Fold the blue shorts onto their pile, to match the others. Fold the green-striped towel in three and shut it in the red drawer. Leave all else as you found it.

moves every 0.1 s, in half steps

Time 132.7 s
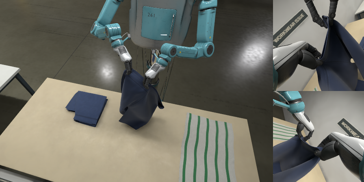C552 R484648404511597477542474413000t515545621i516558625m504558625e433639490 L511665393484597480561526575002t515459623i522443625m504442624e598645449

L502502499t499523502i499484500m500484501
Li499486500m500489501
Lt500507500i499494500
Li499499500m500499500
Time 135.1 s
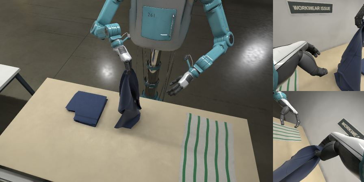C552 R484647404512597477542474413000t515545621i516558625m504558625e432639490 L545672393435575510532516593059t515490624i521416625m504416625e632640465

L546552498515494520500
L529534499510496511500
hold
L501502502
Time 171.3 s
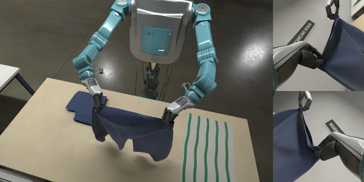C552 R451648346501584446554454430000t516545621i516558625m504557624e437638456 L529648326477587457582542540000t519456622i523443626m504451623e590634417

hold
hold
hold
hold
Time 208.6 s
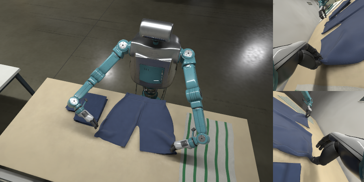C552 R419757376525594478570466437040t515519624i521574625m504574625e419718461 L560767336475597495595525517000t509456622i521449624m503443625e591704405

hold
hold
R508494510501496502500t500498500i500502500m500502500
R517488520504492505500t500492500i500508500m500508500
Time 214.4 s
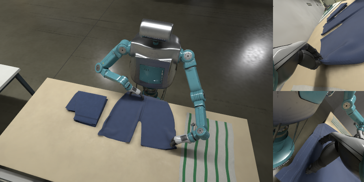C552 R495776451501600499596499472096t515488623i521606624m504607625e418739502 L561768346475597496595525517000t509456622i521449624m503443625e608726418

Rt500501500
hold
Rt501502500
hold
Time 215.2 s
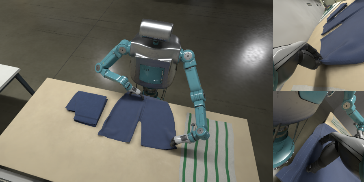C552 R495776451501600500596499472096t516492623i521606624m504607625e418739502 L561768346475597496595525517000t509456622i521449624m503443625e608726418

hold
hold
hold
Rt499501500
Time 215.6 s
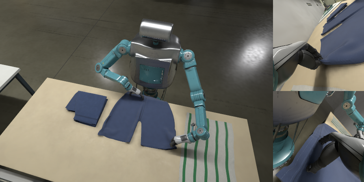C552 R495776451501600500596499472096t516492623i521606624m504607625e418739502 L561768346475597496595525517000t509456622i521449624m503443625e608726418

Rm500496501
hold
hold
R498490501t500513503i500491501m500494500
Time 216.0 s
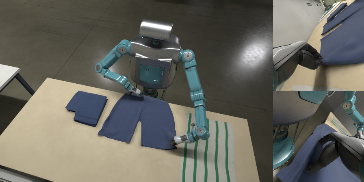C552 R495776451501600500596499472096t515492622i521606624m504606625e418739502 L561768346475597496595525517000t509456622i521449624m503443625e608726418

R499474496t500512502i500485501m500489500
R503462489i500486501m500489500
R507458483i500495500m500489500
R513460475i500497500m500495500
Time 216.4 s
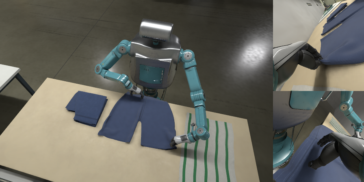C552 R496768448500600500596500472072t516504625i521591626m504592625e418739497 L561768346475597496595525517000t509456622i521449624m503443625e608726418

R517464467t500498500i500499500m500501500
R518474465t500511500i500491500m500497500
R517480469t499500500i500499500m500498500
R511490482t500506500i500496500m500496500
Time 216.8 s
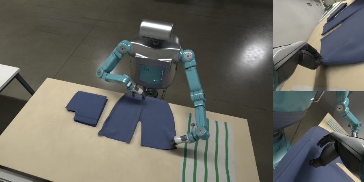C552 R500762442500600500596500472065t515508625i521586626m504590625e423740487 L561768345475597496595525517000t509456622i521449624m503443625e608726418

Rt500495500i500504500m500499500
hold
Rm500501500
hold
B500501499
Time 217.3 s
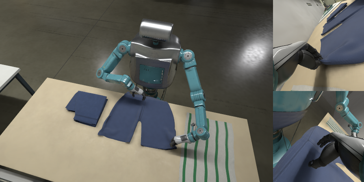C552 R500762442500600500596500472069t515505625i521589626m504589625e423740486 L561768345475597496595525517000t509456622i521449624m503443625e608726418

B500502498
L501500502500498500500 B499503497
L501500504 B499505496
L501500504500498500500 B499506495
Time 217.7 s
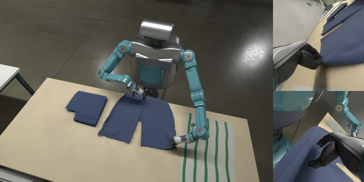C552 R500762442500600500596500471070t515505625i521589626m504589625e424740487 L561768346475597496595525517000t509456622i521449624m503443625e609727418

L501500502500498500500 B499507493
L501500504500496500500 B499509492
L500500506500496500500 B499510491
L502502506500496500500 B498511490
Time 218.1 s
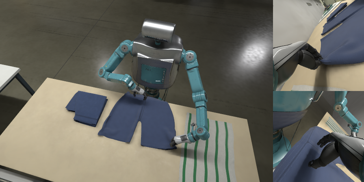C552 R503762442500600500595500469070t515505625i521589626m504589625e428740489 L562768345475597496595525517000t509456622i521449624m503443625e612728417

L500500506500496500500 B498512489
L500498506500496500500 B498513488
L502500506500494500500 B498513488
L502500506500494500500 B498514487
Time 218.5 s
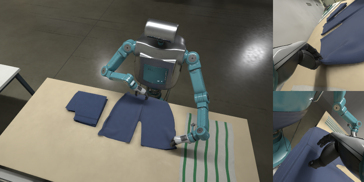C552 R506762443500600500594500466070t515505625i521589626m504589625e433740492 L561768345476597496595525517000t509456622i521449624m503443625e617730416

L501500508500494500500 B498515486
L501500508500494500500 B498516486
L501500508500494500500 B497516486
L502502510501494502500 B497516485
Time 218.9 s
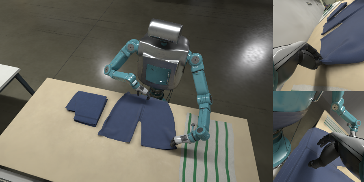C552 R509762443500600500593500462070t515505625i521589626m504589625e439740496 L562768345476597496595525517000t509456622i521449624m503443625e622732414

L500500511501494502500 B497516484
L500500509500494500500 B498516485
L501500506500494500500 B498517485
L502502508500494500500 B498517485
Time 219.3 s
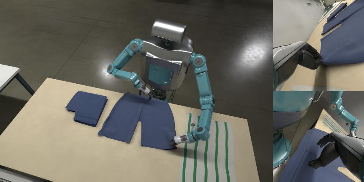C552 R514762444500600500591500458070t515505625i521589626m504589625e446740500 L561768345475597496595525517000t509456622i521449624m503443625e627734412

L502500508500494500500 B497516485
L500498509500494500500 B497515486
L500500509500494500500 B498515486
L501500506500494500500 B498515486
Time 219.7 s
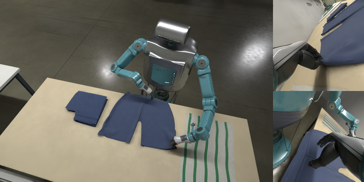C552 R518762445500600500589500454070t515505625i521589626m504589625e452740503 L561768346475597496595525517000t509456622i521449624m503443625e632735410

L501502506500496500500 B498514487
L501500509500496500500 B498513488
L500498507500496500500 B498513489
L500500504500496500500 B498512489
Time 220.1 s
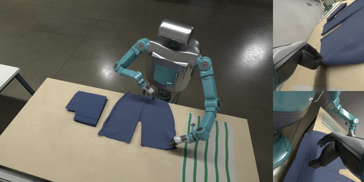C552 R522762445500600500587500450070t515505625i521589626m504589625e458740506 L561768346475597496595525517000t509456622i521449624m503443625e636736407

L502500503500496500500 B499510490
L500500504500496500500 B499509492
L499500506 B499508493
L500500504500498500500 B499507494
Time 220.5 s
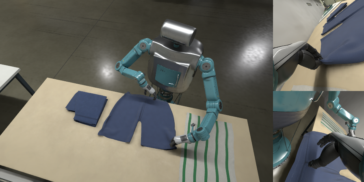C552 R524762444500600500586500448070t515505625i521589626m504589625e462740507 L561768345475597496595525517000t509456622i521449624m503443625e639737405

L502500503500498500500 B499505495
L501500502500498500500 B499504496
B499503497
L500500500
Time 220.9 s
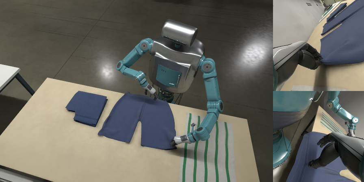C552 R525762444500600500585500447070t515505625i521589626m504589625e464740508 L562768345475597496595525517000t509456622i521449624m503443625e640737404

hold
hold
R511500495500492500500t500501500i500497500m500497500
R525502488500486500500t500507500i500492500m500491500
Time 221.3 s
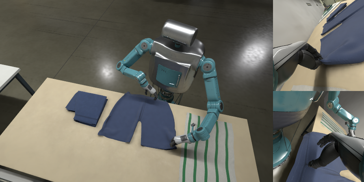C552 R526762444500600500586500449069t515505625i521588626m504589625e465740507 L561768345475597496595525517000t509456622i521449624m503443625e640737404

R537502483501482502500t500510500i500489500m500488500
R541502482501482502500t500510500i500495500m500495500
R546502479501482502500t500502500i500495500m500495500
R549504476498482501500t500502500
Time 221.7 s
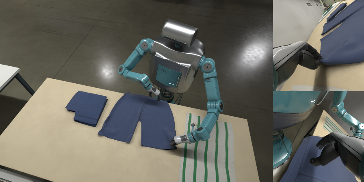C552 R535763440499600501592501460050t515514625i521579626m504579626e470742497 L562768345475597496595525517000t509456622i521449624m503443625e640737404

R553504474498482501500t500499500i500499500m500499500
R554502473500482500500t500508499i500495499m500498499
R557502474500482500500t500502500i500499500m500499500
R557504474500482500500t500506499i500496499m500497499
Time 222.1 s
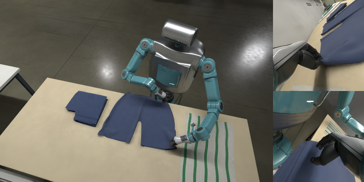C552 R546764435498600501596502473043t515518624i521575625m504576625e478743485 L562768345475597496595525517000t509456622i521449624m503443625e640737404

R555504475500482500500t500499500i500501500m500500501
R552502477501482502500m500501500
R548502478498482501500
R541502479498482501500
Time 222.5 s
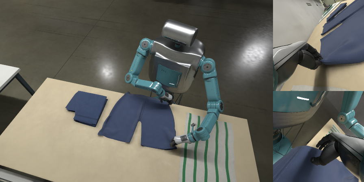C552 R557765429497600501599503486043t515518624i521576625m504576625e486742474 L562768345475597496595525517000t509456622i521449624m503443625e640737404

R537502483500484500500
R530502487500484500500
R519502492500490500500
hold
